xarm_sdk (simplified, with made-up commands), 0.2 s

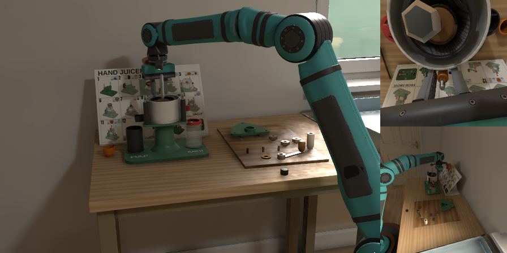R 752 433 181, 0 0 -100, -9 100 0, 27. Camera -672 712 505, 92 -25 -29, -27 -96 -3
arm.set_servo_cartesian([752.5, 433.3, 181.0, -179.9, 0.0, -175.1])
arm.set_gripper_position(212)

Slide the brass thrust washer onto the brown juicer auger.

arm.set_servo_cartesian([751.9, 432.5, 184.1, -179.9, 0.0, -175.1])
